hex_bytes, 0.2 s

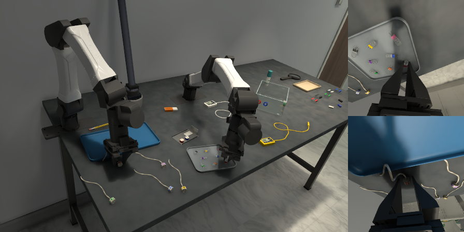R -113 620 653, 18 93 -31, 87 0 49, 30. L 269 615 717, -4 99 -12, 97 1 -23, 12. Camera 634, 6 54 84, 99 -12 0

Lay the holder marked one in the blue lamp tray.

80080080080080080099980D7FB81980580D802D75
